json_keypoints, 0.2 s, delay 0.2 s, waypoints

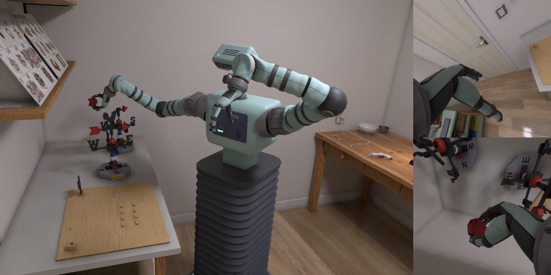R 260 -781 367, 35 -93 -13, 6 17 -98, 35, tips 12 15 104, 18 62 105, 4 63 105. L 422 200 501, 0 0 -100, -100 0 0, 81, tips 13 10 103, 18 -89 104, 3 -90 105. Base. Camera 1205 761 807, -74 -58 -34, -63 77 4
{"right": {"points": [217.6, -669.6, 383.2, 258.5, -785.1, 394.1, 261.8, -776.1, 340.2], "thumb": [12.4, 15.2, 104.3], "index": [18.2, 62.1, 104.9], "middle": [3.6, 63.0, 104.8]}, "left": {"points": [422.2, 200.0, 620.8, 371.4, 199.9, 501.0, 472.0, 200.0, 500.6], "thumb": [12.7, 10.3, 103.3], "index": [17.8, -89.0, 104.3], "middle": [3.4, -89.5, 105.2]}, "base": [0.0, 0.0, 0.000]}

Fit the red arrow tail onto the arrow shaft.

{"right": {"points": [172.0, -688.4, 349.8, 212.8, -801.9, 365.6, 213.4, -800.2, 325.4], "thumb": [13.7, 33.3, 100.4], "index": [17.3, 50.2, 102.5], "middle": [3.7, 57.3, 103.2]}, "left": {"points": [423.0, 200.5, 620.3, 372.6, 200.3, 500.3, 473.2, 200.4, 500.3]}, "base": [-0.6, -0.3, 0.000]}
